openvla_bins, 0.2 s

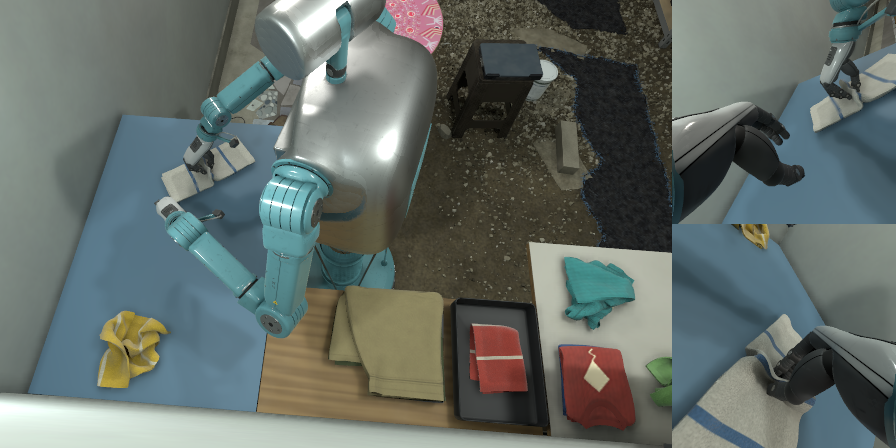R -424 -174 1372, -2 41 91, -82 52 -25, 9, tips 15 26 125, 21 48 125, 4 51 126. L -434 -15 1168, -17 26 95, 70 71 -7, 46, tips 15 -16 124, 21 -78 125, 4 -78 125. Base. Camera 1213, 2 -40 -92

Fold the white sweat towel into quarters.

128 128 128 128 128 128 0 130 144 120 126 117 122 128 122 125 128 128 128 128 128 128 122 128 128 128 128 128 128 128 128 128 128 128 128
